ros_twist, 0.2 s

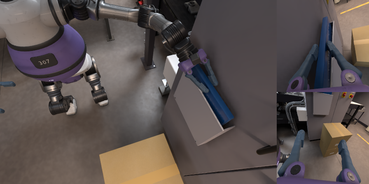R 396 -115 1012, 35 90 -27, 92 -39 -10, 100. L 640 618 1110, 80 36 -48, 27 -93 -26, 23. Camera 840 300 1599, -45 14 -88, 31 95 0

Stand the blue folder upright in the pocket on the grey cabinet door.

right_twist: {linear: {x: 0.000, y: 0.000, z: 0.000}, angular: {x: 0.00, y: 0.00, z: 0.00}}
right_gripper: {position: 0.100}
left_twist: {linear: {x: -0.001, y: 0.000, z: -0.005}, angular: {x: 0.00, y: -0.01, z: 0.00}}
left_gripper: {position: 0.038}
